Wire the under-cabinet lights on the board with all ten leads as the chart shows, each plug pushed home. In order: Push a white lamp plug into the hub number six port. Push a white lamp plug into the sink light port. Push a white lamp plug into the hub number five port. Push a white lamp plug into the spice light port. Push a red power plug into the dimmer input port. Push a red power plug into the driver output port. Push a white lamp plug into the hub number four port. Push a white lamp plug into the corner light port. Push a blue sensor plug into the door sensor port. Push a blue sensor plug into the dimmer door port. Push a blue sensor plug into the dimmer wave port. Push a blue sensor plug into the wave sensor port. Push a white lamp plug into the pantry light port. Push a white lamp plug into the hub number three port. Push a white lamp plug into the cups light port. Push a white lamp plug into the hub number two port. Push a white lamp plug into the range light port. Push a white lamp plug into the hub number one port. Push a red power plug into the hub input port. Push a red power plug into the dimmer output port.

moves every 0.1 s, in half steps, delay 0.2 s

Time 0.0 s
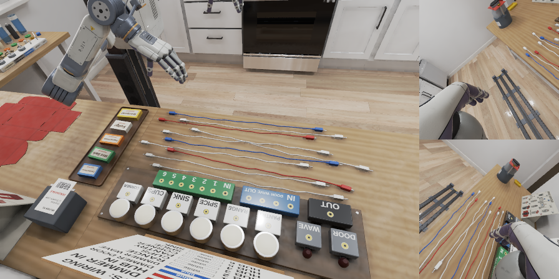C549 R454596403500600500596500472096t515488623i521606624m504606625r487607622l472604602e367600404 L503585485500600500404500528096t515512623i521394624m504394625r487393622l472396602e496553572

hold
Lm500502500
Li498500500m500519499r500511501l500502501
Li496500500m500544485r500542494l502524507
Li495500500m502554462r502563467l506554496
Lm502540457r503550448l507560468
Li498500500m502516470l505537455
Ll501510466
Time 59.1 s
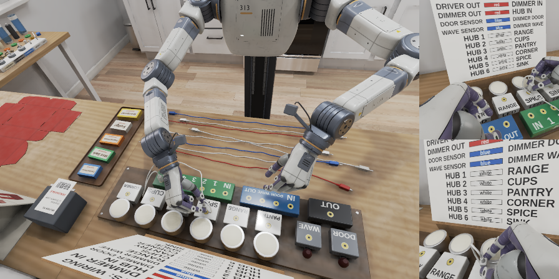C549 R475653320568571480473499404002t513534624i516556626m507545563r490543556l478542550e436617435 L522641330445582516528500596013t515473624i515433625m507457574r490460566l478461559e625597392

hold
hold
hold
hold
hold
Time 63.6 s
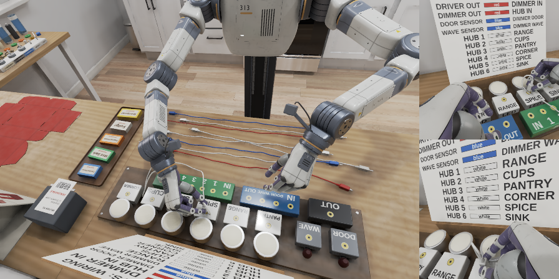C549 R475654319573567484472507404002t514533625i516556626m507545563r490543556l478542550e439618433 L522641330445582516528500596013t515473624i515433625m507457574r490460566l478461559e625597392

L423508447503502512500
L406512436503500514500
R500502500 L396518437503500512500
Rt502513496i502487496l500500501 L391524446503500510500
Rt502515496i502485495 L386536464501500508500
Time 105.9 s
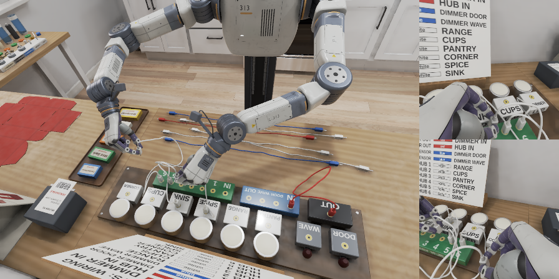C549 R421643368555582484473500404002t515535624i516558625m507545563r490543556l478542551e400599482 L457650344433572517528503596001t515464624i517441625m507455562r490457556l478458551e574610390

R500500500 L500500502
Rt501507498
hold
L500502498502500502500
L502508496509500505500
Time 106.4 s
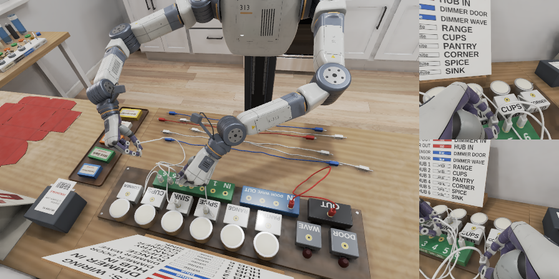C549 R420643368555582484473500404002t515535624i517558625m507545562r490543556l478542551e400600481 L457651344433572517528503596002t515465624i516441625m507455562r490457556l478458551e574611390

L504510496509500505500
L502510498506500503500
L502508498
L500510500
L500510500
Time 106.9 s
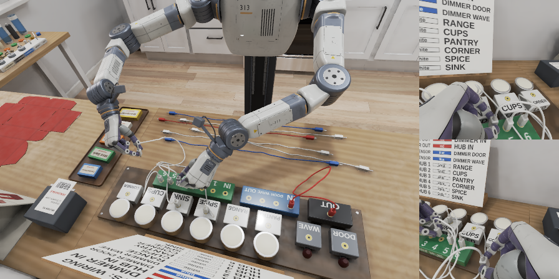C549 R420643368555582484473500404002t515535624i517558625m507545562r490543556l478542551e400600481 L458653343431570520528500596002t515465624i516441625m507455562r490457556l478458551e574612391

L500510502
L500508500
hold
hold
hold
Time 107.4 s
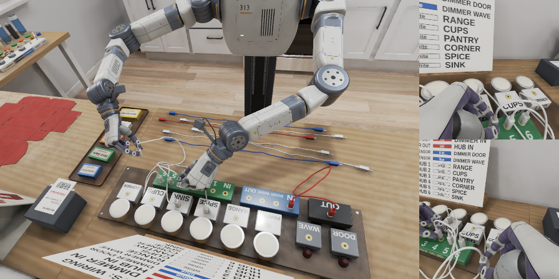C549 R420643368555582484473500404002t515535624i517558625m507545562r490543556l478542551e400600481 L458654343431570520528500596002t516465624i516441625m507455562r490457556l478458551e573613391

L498506502t500491497i501509497
Rt502507498i500493498m500500501 L498510502t501489497i502511496
L498516502t501486496i503514495
L500520500t501484494i503516494
L500520500t501481493i502518493
L500522498t501479492i503520491
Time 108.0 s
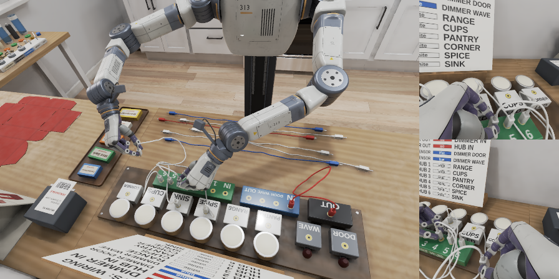C549 R421643368555582484473500404002t516535624i516558625m507545563r490543556l478542551e400600481 L458655344431569520528500596001t516464624i516441625m507455562r490457556l478458551e573614392

L500524500t501477491i504523490
L500524500
hold
Lt500478491
hold
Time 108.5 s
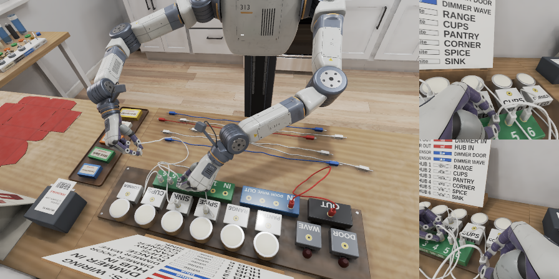C549 R421643368555582484473500404002t516535624i516558625m507545563r490543556l478542551e400600481 L458658344431569520528500596000t517463624i520442625m507455562r490457556l478458551e573615392

hold
hold
R492500483500504498500 L498508500t500486495i499516494
R487496463498506496500 L498502500t500498499i500503499
R479492442495510492500 L498500498t500502500i501499500
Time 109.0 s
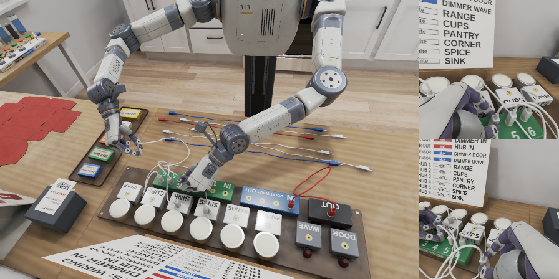C549 R421643368555582484473500404002t516535624i516558625m507545563r490543556l478542551e400600481 L458658344431569520528500596000t517463624i520441625m507455562r490457556l478458551e573615392

R474492432493512491500 Lt501504500i501497500
R471490428491514489500 Lt500507500i500494500m500501502r500501501l500501501
R471488426491514491500t501508498i501492497 L500496500t499508500i498493500m500501506r500500503
R473492426493514491500t501510497i502490496e526508435 L510486497t498506500i497496500r500501504l500501504
R475500428493512491500t501512496i502488495e530508433 L523472492t499502500i497499500m499500506r500503505l501501503
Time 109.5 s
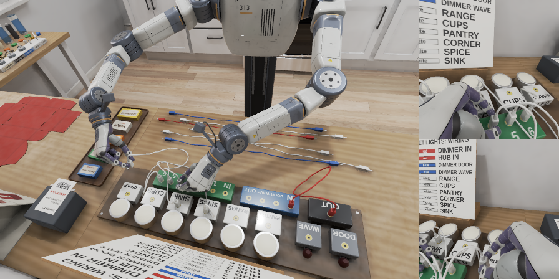C549 R415641352559576475463498407002t516535624i516558625m507545563r490543556l478542551e405604469 L457658344431570520528499596010t517471624i519435625m507456565r490458557l478459551e572615392

R478526440493510493500t501514495i502487495 L541444486m499500506r500502506l501501506e548468479
R484548455493508495500t501512496i501489496m500500499 L550414481500500498500i498500500r500501505
R490556477498506496500t501509497i501491497 L544396474497500494500i499500500m500500503l500501504
R495546490t502511496i502489496 L523392466497500488500r500500502l500500502
R498524498t501509497i501491497 L485420449494500480500m500500501
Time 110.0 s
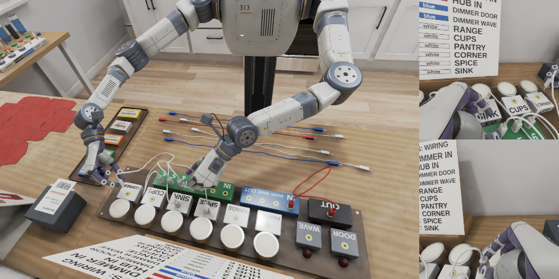C549 R411647339562571467457496410002t516535624i516558625m507545563r490543556l478542551e412608456 L466644340432571519527500596013t516473624i515433625m506456573r490460565l479461558e582608388

Rt501507498i501494498 L454454434494500476500
R498502500 L444496439494500478500
L456518454495500484500
Ri501493498 L478524474495500490500
hold
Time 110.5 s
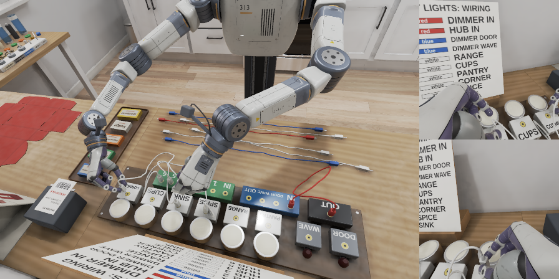C549 R410650339562571467456496410002t516535624i516558625m507545562r490543556l478542551e413610455 L460634328443580517527499596013t516473624i515433625m506456574r490460566l478461559e567597388

hold
hold
hold
hold
R498508502498500500500
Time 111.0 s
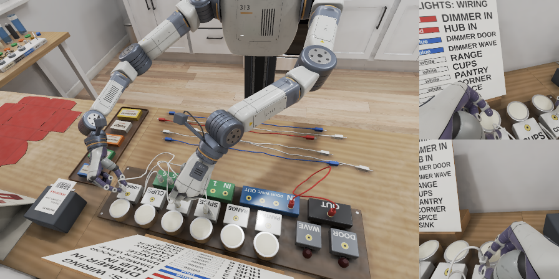C549 R411650339562571467456496410002t516535624i516558625m507545562r490543556l478542551e413610455 L459636326445582516527500596013t516473624i515433625m506456574r490460566l478461559e559597391

R498514502496500500500
R498516502
R500512500
R500510500
R502510500
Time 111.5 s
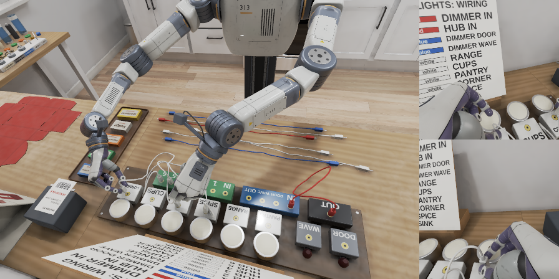C549 R410652339562571466456495410002t516535624i516558625m507545562r490543556l478542551e413611456 L459636326445582515527500596013t516473624i515433625m506456574r490460566l478461559e559597391

R500510500
R500510500
hold
hold
Rt499506499m500500501
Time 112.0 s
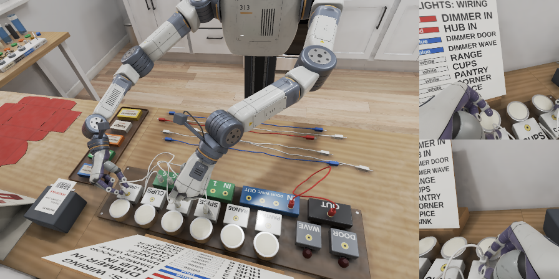C549 R410654339562571466456494410002t516535624i516558625m507545562r490543556l478542551e414613455 L459636326445582515527500596013t516473624i515433625m506456574r490460566l478461559e559597391

hold
hold
R500506498t500512496i502488496
R502510498t501516494i503484494
R502516498t501519493i503481492
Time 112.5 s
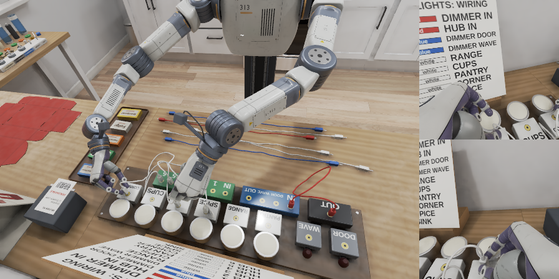C549 R410654339562571466456495410002t516535624i516558625m507545563r490543556l478542551e414613455 L459636326445582515527500596013t516473624i515433625m506456574r490460566l478461559e559597391

R500518498t501520492i504479491
R498520498t501522491i504477489
R500522500
R500524500
R502524498t499522491
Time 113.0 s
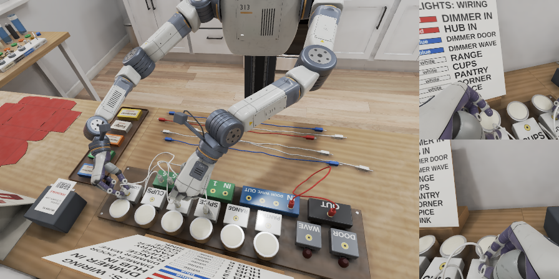C549 R410656339562570465456494410000t517536624i518558625m507545563r490543556l478542551e415614455 L459636326445582515527500596013t516473624i515433625m506456574r490460566l478461559e559597391

hold
hold
hold
R502508498t499517494i500481492 L520502502499500494500
R502502498t499506498i499494498 L543500510497500488500e558486477
R502500498t500499500i500501500 L574500515494500482500
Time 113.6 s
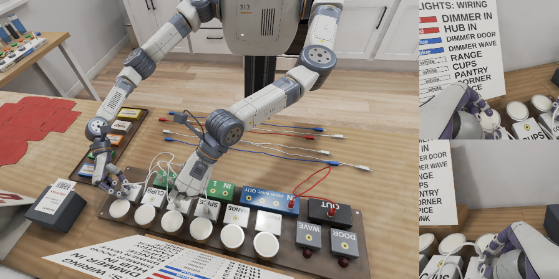C549 R410658339562570465456494410000t518536624i520557625m507545563r490543556l478542551e416615454 L459636326445582515527500596013t516473624i515433625m506456574r490460566l478461559e559597391

Rt500497500i500503500 L590498522494500478500
Rt500495500i501505500 L601500527494500474500
R500498500t499493500i499507500m500499505r500498504l501498502 L599496529494502474500
R490488505t498494500i497506500m500498507r500499503l500499503 L601498529494502474500e587472488
R481472512t498497500m500499507r500498507l501498506 L601498527494502474500e582468492
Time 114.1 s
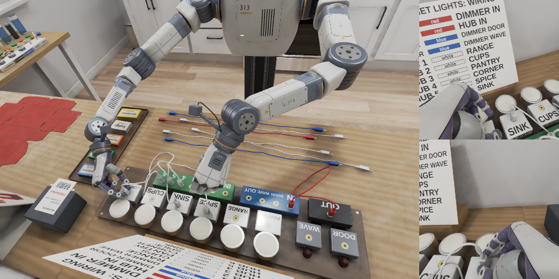C549 R410658339562571466456495410006t518532624i520561625m507545563r490543556l478542551e416614454 L475636330456589511527501596013t516473624i515433625m506456574r490460566l478461559e578593385

R466442519503500506500i497501500m499500506r500500504l500499503 L601498527494500474500
R454416528505498512500t499500500i498500500r500500504l501498503 L599498527494500474500
R459398534508498519500r500500502l501499503e457428536 L599498527494500474500
R476402540513496527500i499500500m500500501r500500502e460428542 L601500527494502474500
R507428552515496533500r500500502e459434556 L601498527494502474500
